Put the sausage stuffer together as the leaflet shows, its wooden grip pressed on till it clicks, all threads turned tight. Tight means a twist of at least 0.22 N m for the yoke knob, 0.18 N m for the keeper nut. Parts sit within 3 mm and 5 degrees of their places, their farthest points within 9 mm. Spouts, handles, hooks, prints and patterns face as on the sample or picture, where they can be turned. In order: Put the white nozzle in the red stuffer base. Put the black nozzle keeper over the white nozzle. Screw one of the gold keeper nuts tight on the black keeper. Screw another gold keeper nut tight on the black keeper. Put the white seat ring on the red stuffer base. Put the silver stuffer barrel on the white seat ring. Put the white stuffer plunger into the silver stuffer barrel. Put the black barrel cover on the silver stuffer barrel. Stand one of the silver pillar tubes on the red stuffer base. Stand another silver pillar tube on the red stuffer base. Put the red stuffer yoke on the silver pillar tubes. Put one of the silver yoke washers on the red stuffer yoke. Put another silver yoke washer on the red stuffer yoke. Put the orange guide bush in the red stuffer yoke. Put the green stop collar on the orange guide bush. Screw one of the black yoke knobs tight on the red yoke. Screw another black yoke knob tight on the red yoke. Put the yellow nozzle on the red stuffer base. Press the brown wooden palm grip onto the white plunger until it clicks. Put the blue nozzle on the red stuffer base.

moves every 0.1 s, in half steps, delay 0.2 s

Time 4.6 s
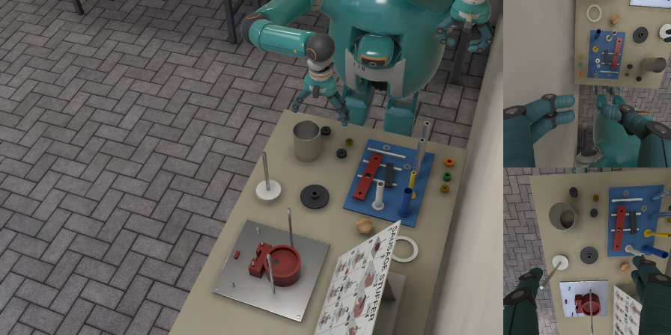C550 R524789536499600500593501463126t500425646i512574647m488574647e481755592 L613743540500600501407499537031t500526630i512477631m488477631e574719592

B499492504
B499491504
B500491503
B500491503
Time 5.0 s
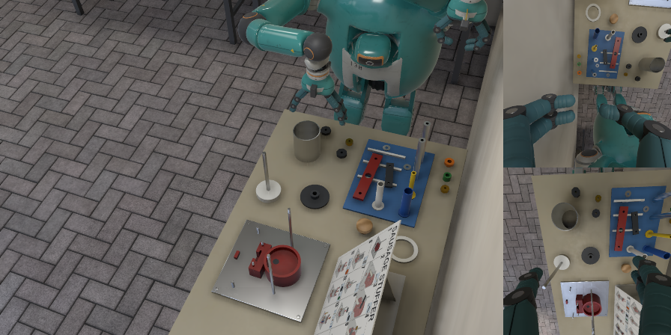C550 R523789537499600500593501464126t500425646i512574647m488574647e479755593 L612743542500600501407499536030t500524630i512477631m488477631e572719594

B499490504
B499490504
B499490504
B499489504
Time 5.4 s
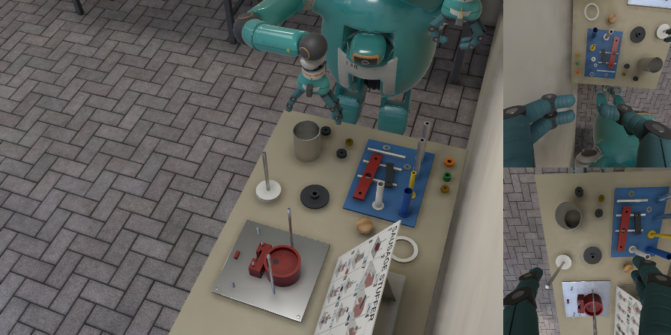C550 R520789538499600500594501465126t500425646i512574647m488574647e476755593 L609743544500600501406499535030t500524630i512477631m488477631e569719596

B499489504
R500500500 B499490504
B499490504
B499490504
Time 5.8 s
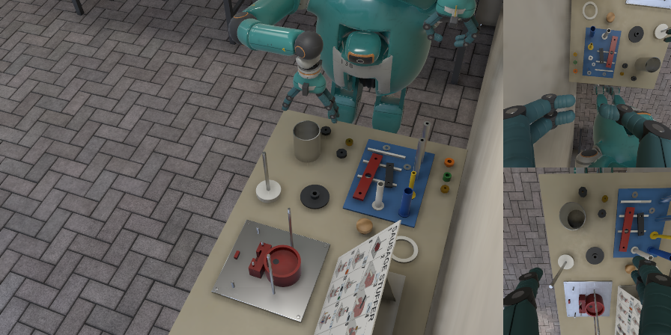C550 R517789539499600500594501466126t500425646i512574647m488574647e472755594 L606743546500600501406499534030t500524630i512477631m488477631e565719597

B499490504
B499490504
B499490504
B499491504
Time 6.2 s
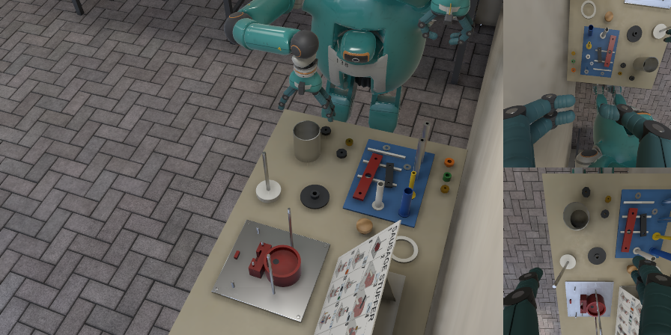C550 R515789541499600500595501468126t500425646i512574647m488574647e469755594 L603743549500600501405499533030t500524630i512477631m488477631e562719599

B499492503
B499493503
B499493503
B499494503
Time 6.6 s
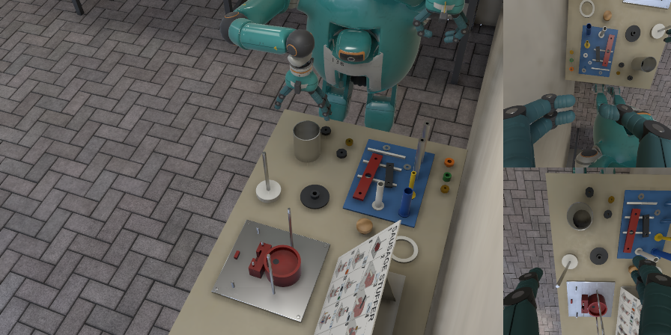C550 R512789542499600500595501469126t500425646i512574647m488574647e466755595 L601743551500600501405499531030t500524630i512477631m488477631e559719601

B500495502
B500496501
L501500498 B500496501
B499497501
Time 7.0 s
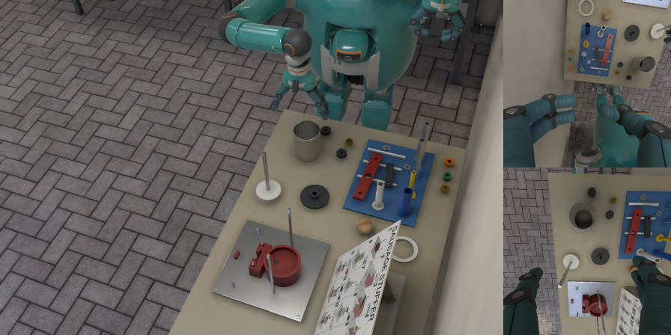C550 R511789542499600500595501469126t500425646i512574647m488574647e464755595 L599743552500600501405499531030t500524630i512477631m488477631e557719602

hold
B500499501
hold
hold
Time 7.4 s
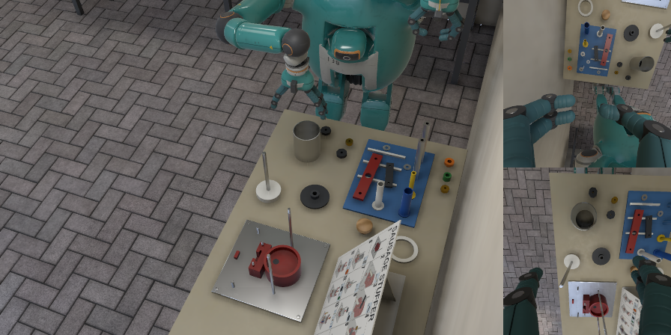C550 R510789543499600500595501470126t500425646i512574647m488574647e463755596 L598743553500600501405499530030t500524630i512477631m488477631e556719602

hold
hold
hold
hold
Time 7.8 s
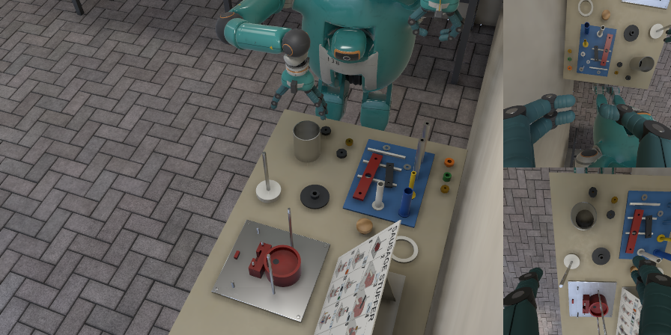C550 R510789543499600500595501470126t500425646i512574647m488574647e463755595 L598743553500600501405499530030t500524630i512477631m488477631e556719602

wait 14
B499499501
B498496503
B497491506
B495487510
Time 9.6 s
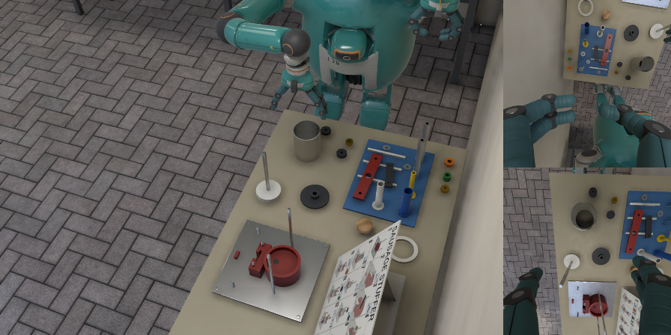C550 R510789543499600500595501470126t500425646i512574647m488574647e463755596 L598743553500600501405499530030t500524630i512477631m488477631e556719603

B492483513
B491479515
B490475517
B488472520
